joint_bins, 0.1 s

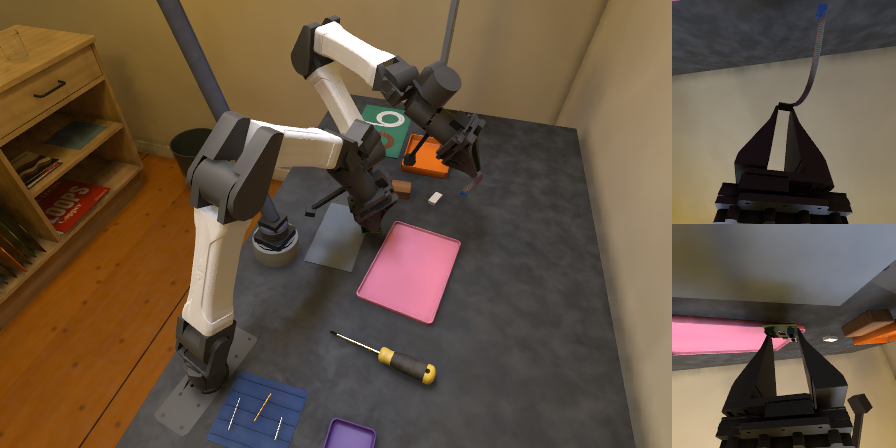R joints 82 24 97 32 115 40, 168 139 44, 47 36 -80, -59 81 1, 33. L joints 16 -44 142 22 107 -7, 334 275 165, 88 4 -48, 9 97 24, 16. Camera 411 -483 705, -34 62 -71, 88 48 0

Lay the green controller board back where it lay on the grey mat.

127 127 130 121 121 114 79 128 128 128 128 128 128 42
